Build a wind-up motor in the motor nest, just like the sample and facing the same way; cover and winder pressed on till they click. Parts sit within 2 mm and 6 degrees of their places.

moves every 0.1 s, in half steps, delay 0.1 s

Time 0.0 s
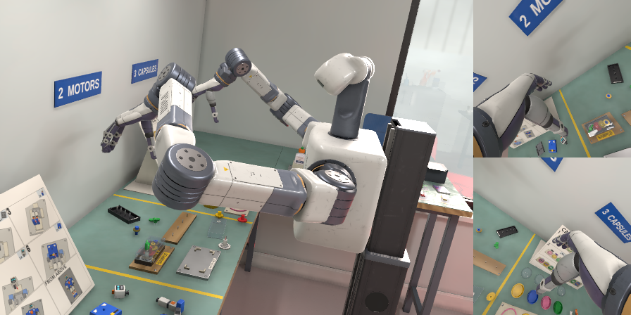C518 R481591635500600500402500520096t515488623i521606624m504606625r487607622l472604602e558585679 L445596538500600500598500480096t515512623i521394624m504394625r487393622l472396602e484579456

hold
R500498500 L500498500
R500490500e500488500 L500490500e500488500
R500478500e500476500 L500476500e500476500
R501466498e500464500 L500466500e500464500
R501458498e500458500 L501458498e500458500
R500448500e498452499 L500448500e500452500
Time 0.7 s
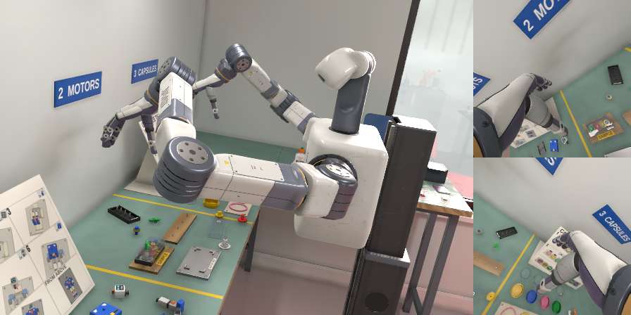C518 R481587635500600500402500520096t515488623i521606624m504606625r487607622l472604602e558580679 L445592538500600500598500480096t515512623i521394624m504394625r487393622l472396602e484574456

R500444500e496450499 L500442500e500450503
R500448500e497452497 L500448500e500452503
R500458500e498460499 L500460500e500460500
R500460500e500462500 L500462500e500460500
R499460502e500460500 L500460500e500460500
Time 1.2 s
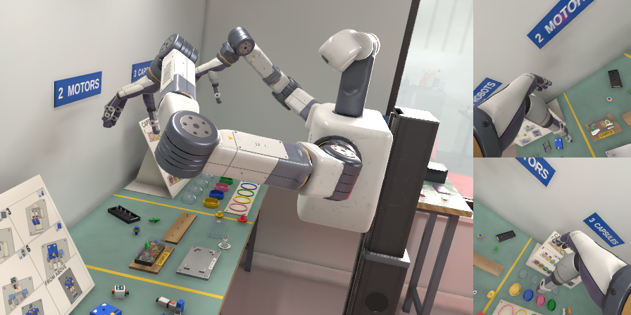C518 R481573635500600500402500520096t515488623i521606624m504606625r487607622l472604602e557566679 L445578537500600500598500480096t515512623i521394624m504394625r487393622l472396602e484560457

R500460500e500460500 L500462500e500460500
R500462500e502462501 L500462500e500462500
R500464500e502462501 L500462500e500462500
R500460500e500460500 L500460500e500460500
R500460500e500460500 L500460500e500460500
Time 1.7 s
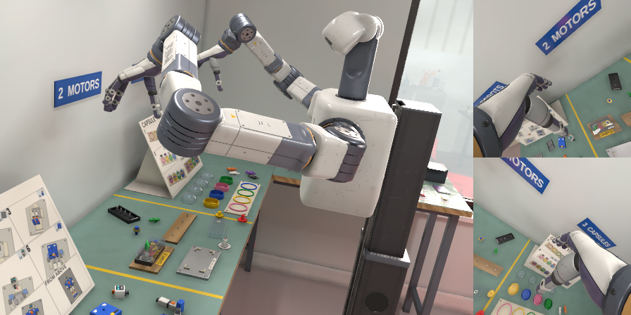C518 R481564635500600500402500520096t515488623i521606624m504606625r487607622l472604602e557558679 L445568537500600500598500480096t515512623i521394624m504394625r487393622l472396602e484552457

R500458500e500460500 L500458500e500460500
R500460500e500460500 L500462500e500460500
R500460500e500460500 L500462500e500460500
R500460500e500460500 L500460500e500460500
R500460500e500460500 L500458500e500460500
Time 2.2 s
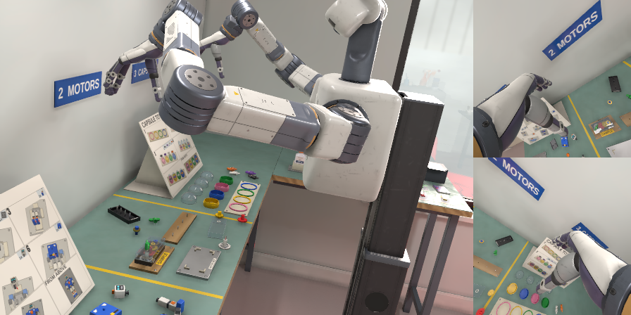C518 R481553635500600500402500520096t515488623i521606624m504606625r487607622l472604602e557548679 L445558538500600500598500480096t515512623i521394624m504394625r487393622l472396602e484542457

R500462500e500460500 L500460500e500460500
R500460500e500460500 L500460500e500460500
R500462500e502460501 L500464500e500462500
R500470500e504464501 L500470500e500464497
R500484500e506476502 L500484500e500476497
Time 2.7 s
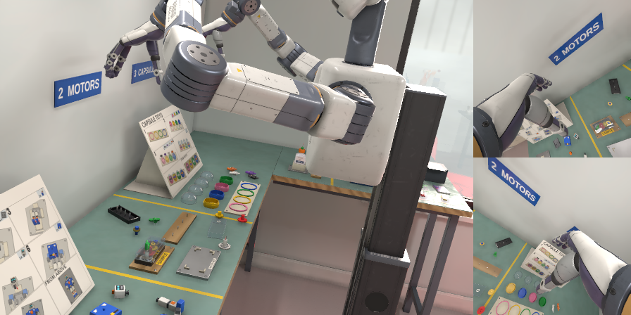C518 R481542635500600500402500520096t515488623i521606624m504606625r487607622l472604602e558535679 L445547538500600500598500480096t515512623i521394624m504394625r487393622l472396602e484529457

hold
hold
hold
hold
R500498500
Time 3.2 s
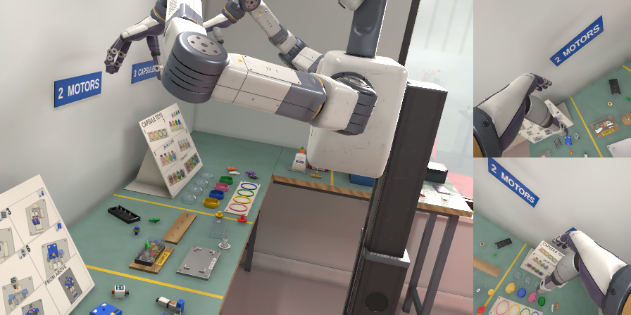C518 R481541635500600500402500520096t515488623i521606624m504606625r487607622l472604602e558534679 L445546538500600500598500480096t515512623i521394624m504394625r487393622l472396602e484528456

hold
Ri499500500m500490500r500497501
Ri497500500m500466493r500476499l501488505 L500498500
Ri495500500m501446471r501442481l504457504
Ri495500500m502453457r502442455l507438480
Rm501476463r502466452l505453456
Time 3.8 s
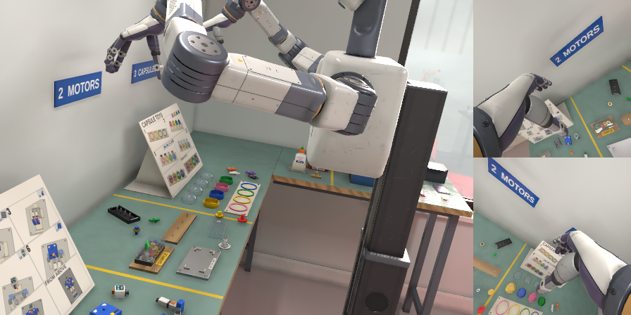C518 R481541635500600500402500520083t515488623i518605624m505568615r487574619l473585609e558534679 L445545538500600500598500480096t515512623i521394624m504394625r487393622l472396602e484528456

Rm501493482r501491470l502481458
Rm501498493l500499480
Rm500500495l500501493
Rm500500496r501500498
Rr501500498l501500498
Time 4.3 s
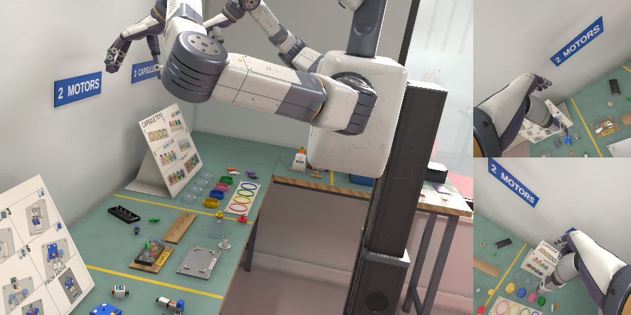C518 R481540635500600500402500520072t515488623i515605624m506544575r490539570l478539561e558534679 L445545538500600500598500480096t515512623i521394624m504394625r487393622l472396602e484528456

R498504496498498499500r500501497
R496512489494494495500
R495522482491492492500
R491530476487488491500r500500499
R491538468481484489500
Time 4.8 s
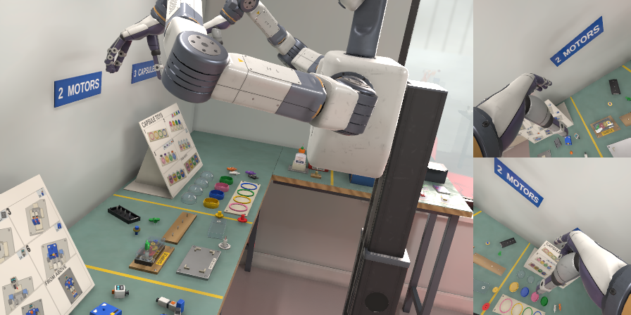C518 R480543633503600497401504517072t515488623i515605624m506543574r490540567l479539560e557535679 L445545537500600500598500480096t515512623i521394624m504394625r487393622l472396602e484528456

R492542461478482486500e491512498
R493548454472482483500e491514498
R492550448468482482500e491518498
R490552441460480481500e487526497
R490550435455482482500e486530495
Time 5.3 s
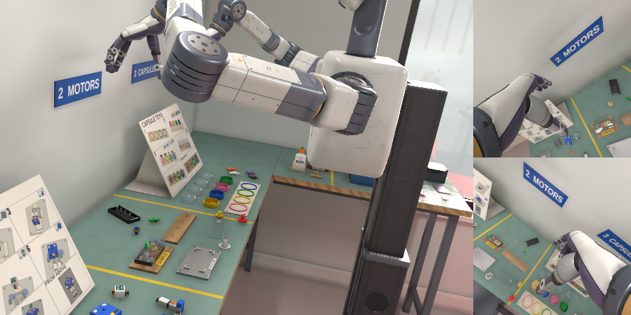C518 R479556620521594474402520496072t515488623i515605624m506543574r490540566l479539560e553540678 L445545537500600500598500480096t515512623i521394624m504394625r487393622l472396602e484528456

R490548433448486481500e490532496
R490544430442490481500e487536494
R482534429436498482500e490542494
R474522429431508482500e487540491
R462508435426520478500e495542493
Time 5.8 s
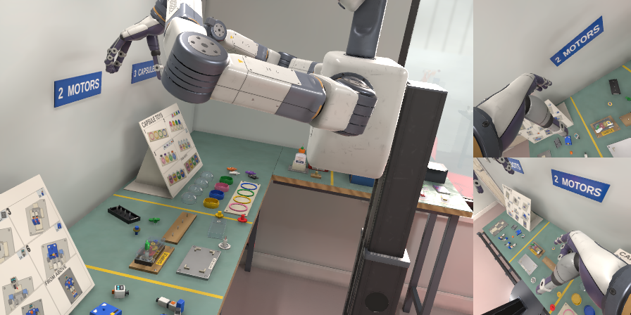C518 R476565600539565435408529474072t515488623i515605624m506543574r490540566l479539560e550550676 L445545538500600500598500480096t515512623i521394624m504394625r487393622l472396602e484528456

R449494445425532477500e494542492
R439480460426542475500e498538493
R432470478430548471500e500530494
R429460494431552466500e500526494
R428456509431554464500e501522496
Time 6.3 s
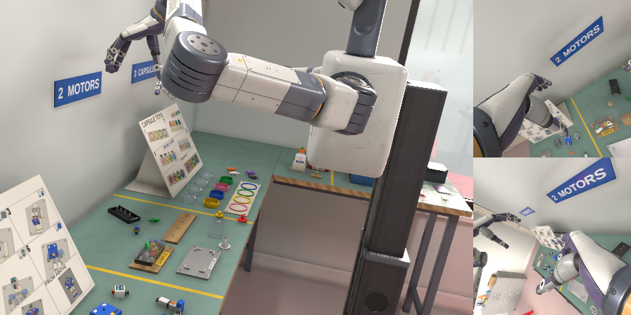C518 R462560588522510403408534482072t515488623i515605624m506543574r490540566l479539560e549557674 L444545538500600500598500480096t515512623i521394624m504394625r487393622l472396602e484528456

R428456525429554462500e504518498
R430462540429554459500
R436472553426554457500
R443486565425554456500
R451504574425552456500
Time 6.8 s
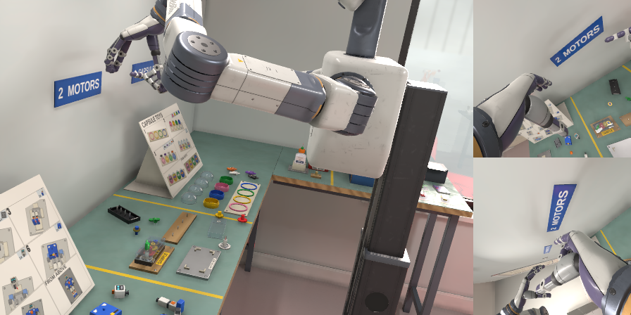C518 R440547598463448423422563494072t515488623i515605624m506543574r490540566l479539560e550563674 L445545537500600500598500480096t515512623i521394624m504394625r487393622l472396602e484528456

R462522581425552456500
R472542584425554456500e505516497
R485558585427554455500e504512498
R500572582431556458500e503512497
R514586578433556458500e503514497
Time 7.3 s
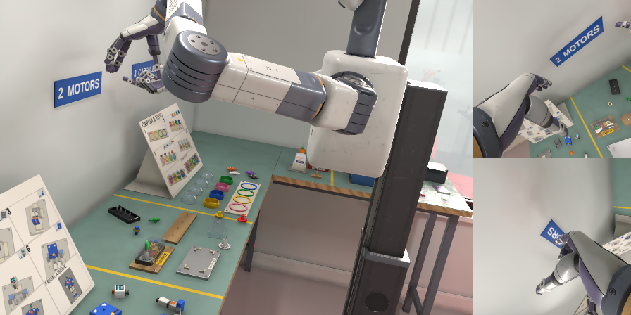C518 R430557622418443492446581477072t515488623i515605624m506543574r490540566l479539560e551566673 L445545537500600500598500480096t515512623i521394624m504394625r487393622l472396602e484528456

R526590571435556459500e500514494
R535596563435558459500e497518492
R542600552433562458500e489518488
R542600540431566458500e476518482
R534592519424568460500
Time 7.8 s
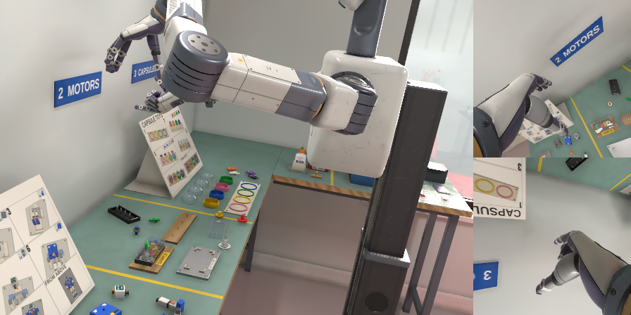C518 R439584641419492558459578453072t515488623i515605624m506543574r490540566l479539560e550571671 L445545538500600500598500480096t515512623i521394624m504394625r487393622l472396602e484528456

R514574491420562464500
R491554465420552467500
R475534446420544473500
R467518431425536477500
R465506424431530479500
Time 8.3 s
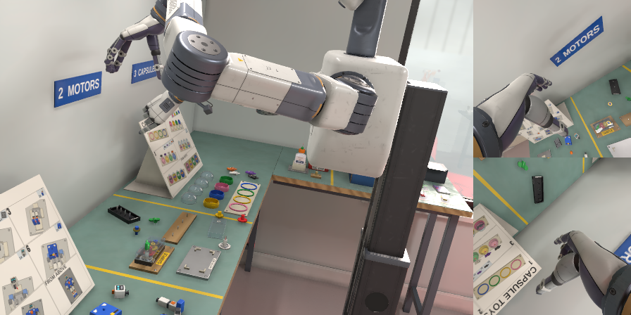C518 R441601637457555571451553430072t515488623i515605624m506543574r490540566l479539560e538576662 L445545538500600500598500480096t515512623i521394624m504394625r487393622l472396602e484528456

R469498423436524482500e450504454
R475494422441520483500e459502459
R478488428445518484500e463500463
R481486430451514484500
R486484437458512484500
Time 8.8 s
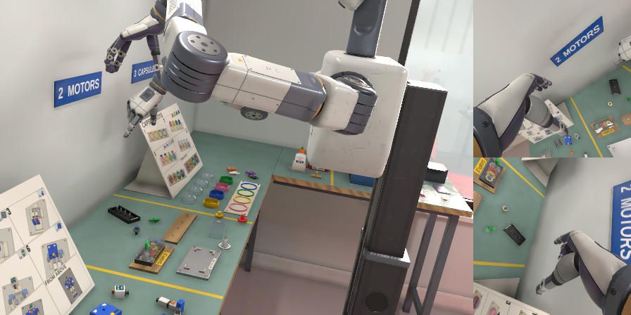C518 R434602614486594531440516422072t515488623i515605624m506543574r490540566l479539560e524577648 L445545538500600500598500480096t515512623i521394624m504394625r487393622l472396602e484528456

R489484445464510487500
R491484452468508488500
R495488464475504489500
R497490473482504493500
R499494483490502496500
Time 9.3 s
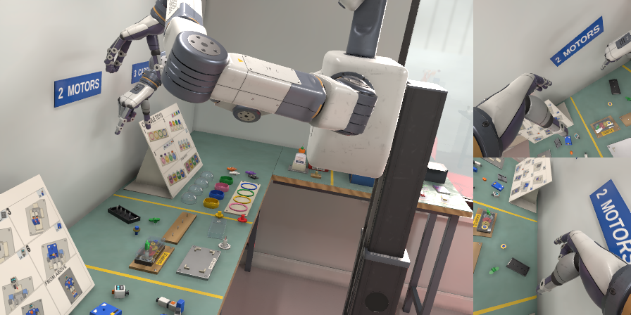C518 R433599601498600505436502423072t515488623i515605624m506543574r490540566l479539560e520577642 L445545537500600500598500480096t515512623i521394624m504394625r487393622l472396602e484528456

hold
R500500497498500499500
hold
hold
hold
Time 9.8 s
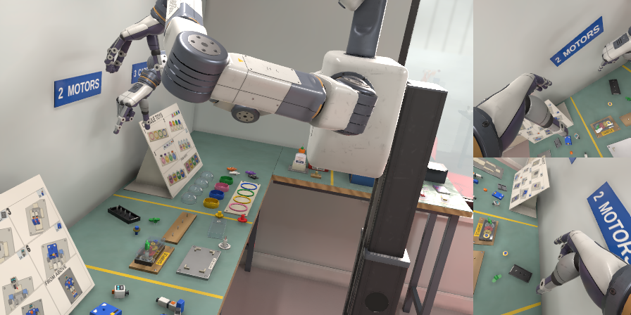C518 R433598598500600500435500424072t515488623i515605624m506543574r490540566l479539560e519578640 L445545537500600500598500480096t515512623i521394624m504394625r487393622l472396602e484528456

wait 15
R499520502t500505502i500490502
R500542503t500512502i500483502
R502574501t500511501i500485501
R500594503t500511500i500490500
R500608500t500509500i500496500
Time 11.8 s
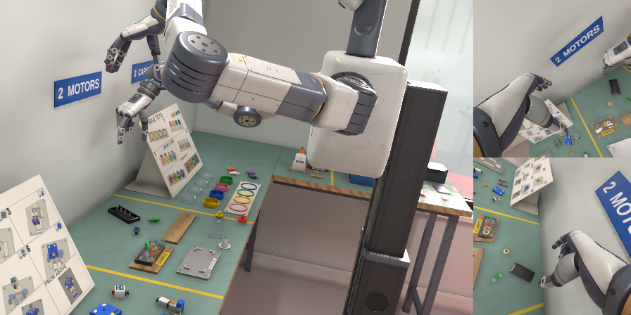C518 R433612599500600500435500424049t515501625i515587626m506543574r490540566l479539560e522583639 L445545537500600500598500480096t515512623i521394624m504394625r487393622l472396602e484528456

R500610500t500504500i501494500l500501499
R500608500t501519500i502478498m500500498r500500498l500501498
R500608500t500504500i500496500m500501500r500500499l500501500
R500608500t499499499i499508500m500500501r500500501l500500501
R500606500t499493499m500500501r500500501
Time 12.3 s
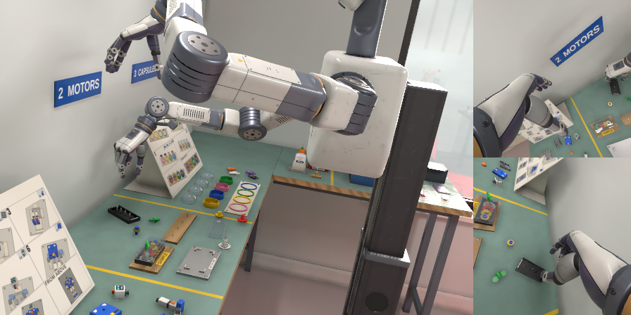C518 R433640599500600500435500424035t515512625i515579626m506544574r490540566l479540559e526593634 L445545537500600500598500480096t515512623i521394624m504394625r487393622l472396602e484528456

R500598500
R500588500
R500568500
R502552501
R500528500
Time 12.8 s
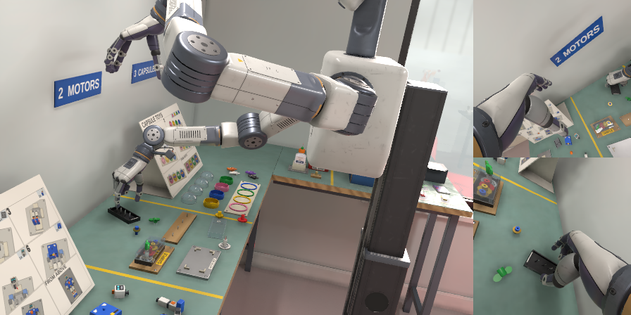C518 R433660599500600500435500424041t515508624i515585625m506544574r490540566l478539560e525596628 L445545537500600500598500480096t515512623i521394624m504394625r487393622l472396602e484528456

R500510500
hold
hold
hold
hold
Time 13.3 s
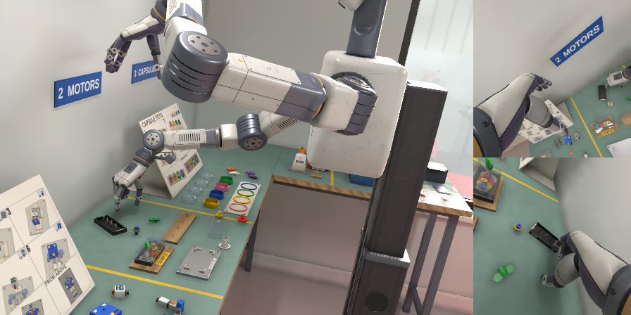C518 R433662599500600500435500424041t515508624i515585625m506544574r490540566l478539560e525597626 L445545538500600500598500480096t515512623i521394624m504394625r487393622l472396602e484528456

R495488488500502500500
R491476474
R484480449500504500500 L500500500
R478492431500506500500e478490467
R478500428500508500500
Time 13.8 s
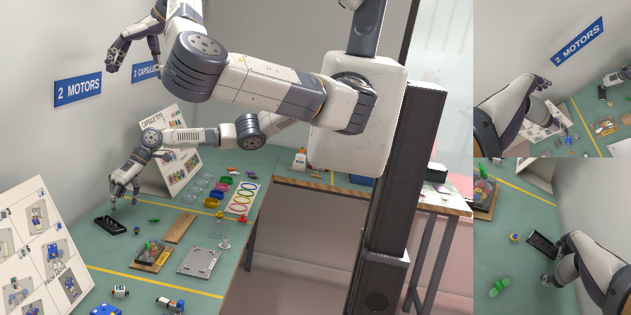C518 R430659589500600500433500426041t515508624i515585625m506544574r490540566l478539560e522596622 L445545538500600500598500480096t515512623i521394624m504394625r487393622l472396602e484528456

R479502439
R487512460500504500500
R493520478
R498516493
hold
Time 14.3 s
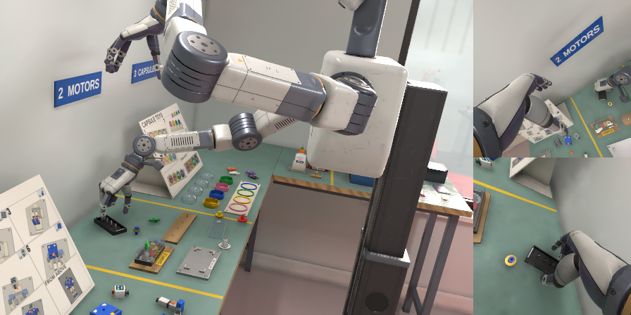C518 R427662579500600500431500428041t515508624i515585625m506544574r490540566l478539560e519594614 L445545538500600500598500480096t515512623i521394624m504394625r487393622l472396602e484528456

hold
R500500500
R500502500
R498512493
R496522486
R499530486
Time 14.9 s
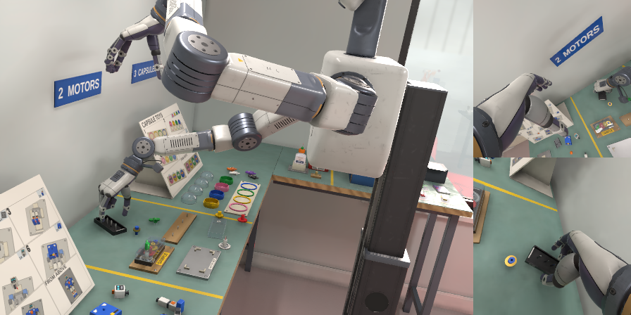C518 R427664579500600500431500428041t515508624i515585625m506544574r490540566l478539560e518594613 L445545538500600500598500480096t515512623i521394624m504394625r487393622l472396602e484528456

R500532494
R500530497
R499522502
R500512500
hold
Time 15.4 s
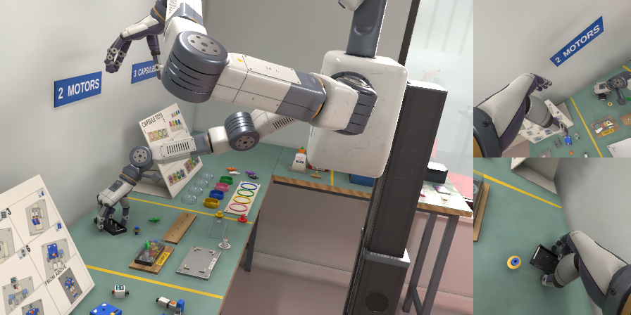C518 R426670577500600500431499428041t515508624i515585625m506544574r490540566l478539560e516592606 L445545538500600500598500480096t515512623i521394624m504394625r487393622l472396602e484528456

hold
Rt500507500i500495500
hold
Ri500495500
Rt500504500i500495500
Ri500495500
Rt500504500i500495500
R502504501501500498500t500499500i500495500
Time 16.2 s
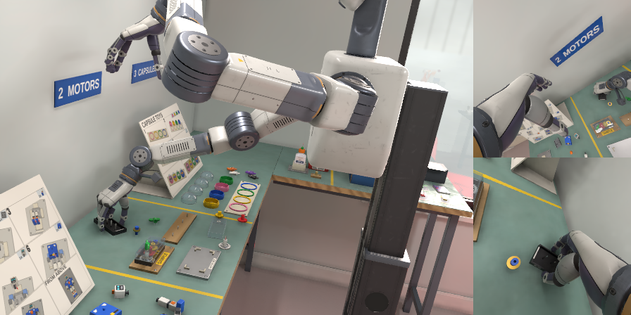C518 R426670577500600500431499428032t514514624i515580625m506544574r490540566l478539560e516592606 L445545538500600500598500480096t515512623i521394624m504394625r487393622l472396602e484528456

Ri500495500
Ri500495500
Ri501494500
hold
Ri500494500
Ri500494500
Ri500494499
Rt501501500i501497499
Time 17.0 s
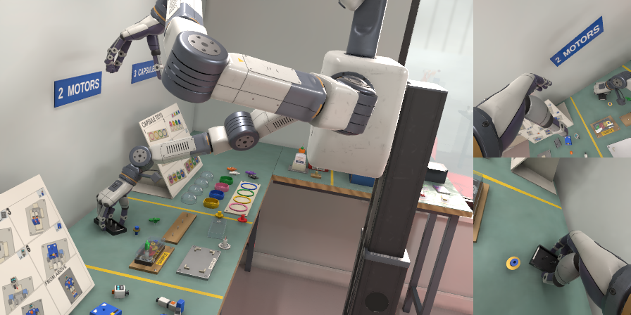C518 R426670577500600500431500428031t514513624i515574626m506543574r490540566l478539560e515592606 L445545537500600500598500480096t515512623i521394624m504394625r487393622l472396602e484528456

Rt501507500i501493499m500500499r500500499l501500499
Rt501513499i501488498m500500497r500500497l501500497
Rt501516498i502484497
Rm500500497r500500497l501500497
Ri502484497m500500497r500500497
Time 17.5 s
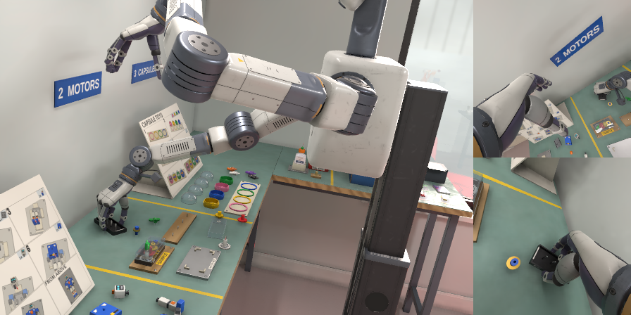C518 R426670577500600500431500428028t515515624i515573625m506544571r490540563l479539557e516592606 L445545537500600500598500480096t515512623i521394624m504394625r487393622l472396602e484528456

Rm500500497r500500497l500500498
Rm500500497r500500497l500500498
hold
R502500501m500500497r500501497l500501498
R502476501501502498500
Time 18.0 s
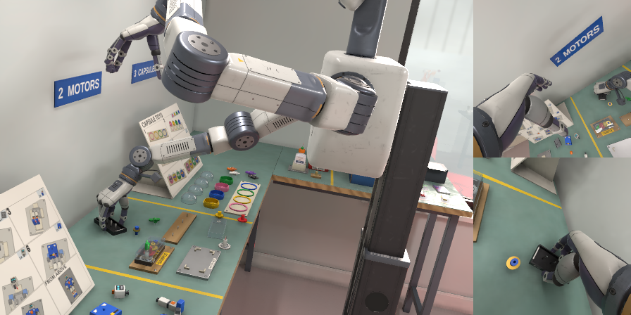C518 R426670577500600500431500428028t515515624i515573625m506544567r490540559l479540554e516592606 L445545537500600500598500480096t515512623i521394624m504394625r487393622l472396602e484528456

R506448500m500500497l500501498e522516554
R519430490500508500500
R537430479500514500500m500501498r499501499l500501499
R553434469500522500500
R568446458500530500500
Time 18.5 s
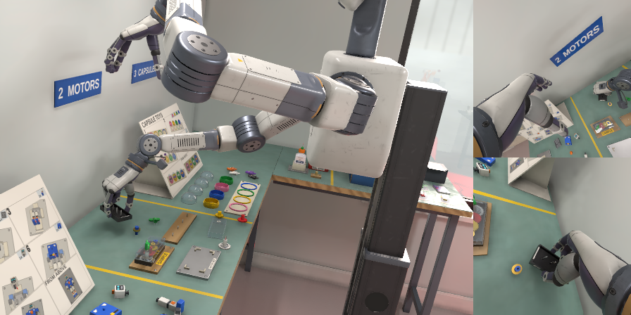C518 R433654574500600501424500435028t515515624i515573625m506544563r490541557l478541551e525598622 L445545538500600500598500480096t515512623i521394624m504394625r487393622l472396602e484528456

R582462449498536499500r500502499
R591476444498540499500
R591488444498540499500
R591496444500540500500
R592498443500540500500
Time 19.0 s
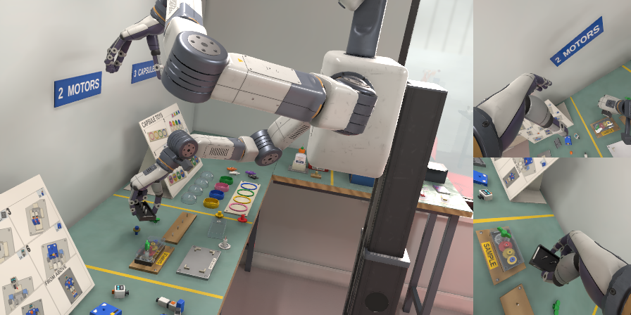C518 R453649562500600500408500461028t515515624i515573625m506545563r490543556l478542551e537608625 L445545538500600500598500480096t515512623i521394624m504394625r487393622l472396602e484528456

R592500443500542500500
R592500443500542500500
R592500443500540500500
R592506443500538500500
R594518441500538497500e558528434
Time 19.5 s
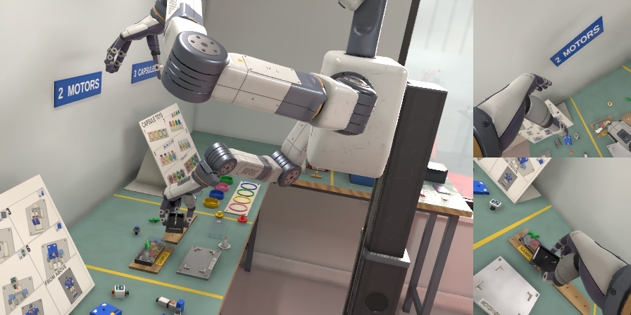C518 R480649547499600500400499501028t515515624i515573625m506545563r490543556l478542551e557622609 L445545538500600500598500480096t515512623i521394624m504394625r487393622l472396602e484528456

R584534449500534497500e554520444
R564556460501524498500
R541566475501514498500
R518560489
R505544497500502500500
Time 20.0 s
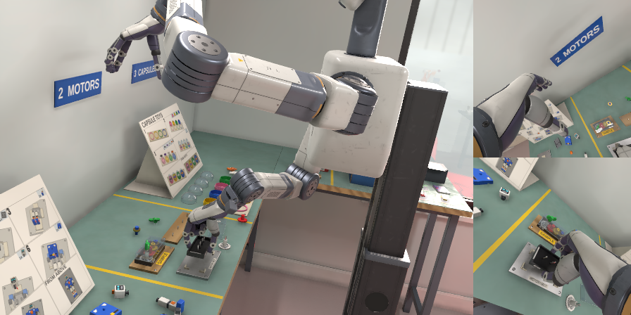C518 R495661538500600500402500520028t515515624i515573625m506545563r490543556l478542551e568625600 L445545537500600500598500480096t515512623i521394624m504394625r487393622l472396602e484528456

R500522500
hold
hold
R500504503
R499510504500498500500
R500512503
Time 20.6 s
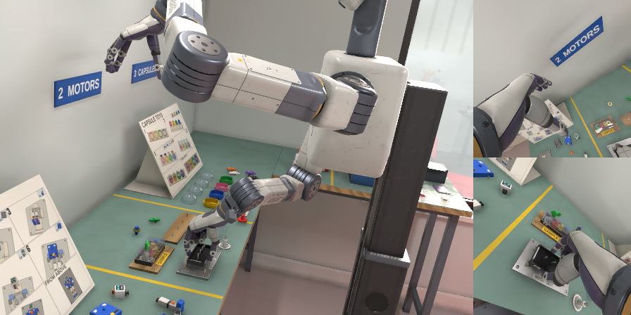C518 R495664538499600500402499520028t515515624i515573625m506545563r490543556l478542551e569626600 L445545538500600500598500480096t515512623i521394624m504394625r487393622l472396602e484528456

R500510500
R500510500
R500510500
R500510500
R500508500
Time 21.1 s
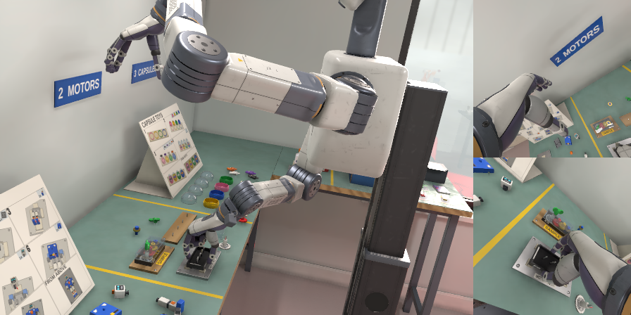C518 R495668538499600500402499519028t515515624i515573625m506545563r490543556l478542551e569626601 L445545538500600500598500480096t515512623i521394624m504394625r487393622l472396602e484528456

R500506500
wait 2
Rt500508499i501492499
Rt501500500i500499500
Rt500498500i500502500
Rt500496500i500504500
Rt500493500i500511500m500499503r500499502l500499501
Ri500512500m500499506r500497503l500498504
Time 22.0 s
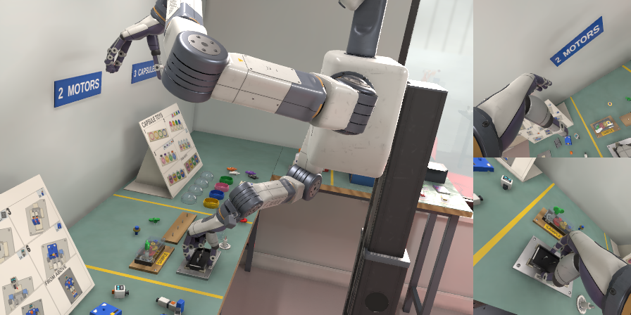C518 R495668538499600500402499519033t515511624i515575625m506545563r490543556l478542551e569626601 L445545538500600500598500480096t515512623i521394624m504394625r487393622l472396602e484528456

Ri500511500m500500506r500498506l500499503
Rt500502500m500500506r500499504l501499506
R500488500t500503500i500501500m500500506r500500506l501499505
R500464500t500509500i500491500m500500503r500500503l501499503e490498502
R508446512500498500500t501512499i501486499m500500497r500501498l501501498
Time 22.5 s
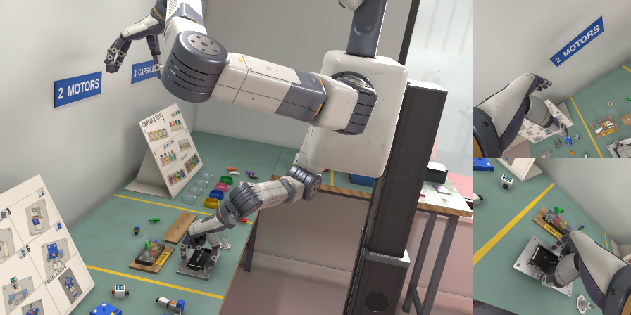C518 R495668539500600500402500519042t515508624i515587625m506543572r490540563l479539558e569626601 L445545538500600500598500480096t515512623i521394624m504394625r487393622l472396602e484528456

R521444537500492500500t501514499i501485499m500500497r500500497l501500497
R535458560500486500500t500506500i500494500m500500503r500500503l500500502
R545480576500482500500t499508501i499492501m500500504
R552496583501480498500i499497501r500500503l500500502e543484606
R553502586501478498500t500502500i500495500
